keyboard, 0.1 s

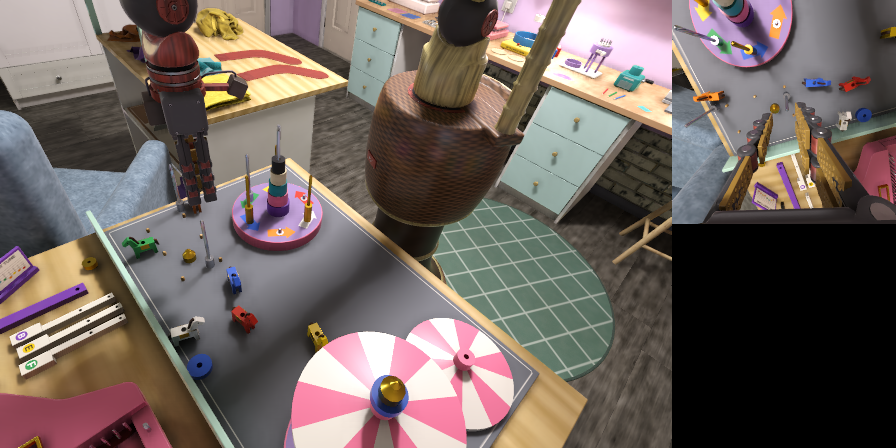R -187 403 477, 1 100 1, 45 0 -89, 30. Camera 618, 8 70 71, 99 -12 0

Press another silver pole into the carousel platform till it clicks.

> f10 s2
